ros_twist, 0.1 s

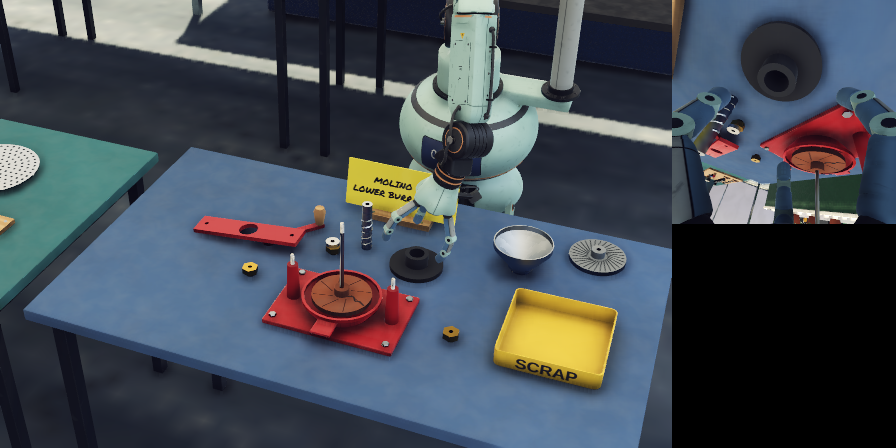R 450 28 876, 9 -34 -94, 98 22 1, 117, tips 0 -67 147, 57 33 147, -58 33 147. Base. Camera 2041 475 2047, -77 -30 -57, -36 93 0

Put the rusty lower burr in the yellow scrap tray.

twist: {linear: {x: 0.063, y: -0.028, z: 0.137}, angular: {x: -0.05, y: -0.11, z: 0.00}}
gripper: {position: 0.094}
thumb: {thumb_x: 0.000, thumb_y: 0.000, thumb_z: 0.000}
index: {index_x: 0.000, index_y: 0.000, index_z: 0.000}
middle: {middle_x: 0.000, middle_y: 0.000, middle_z: 0.000}
cmd_vel: {linear: {x: 0.000, y: 0.000}, angular: {z: 0.00}}
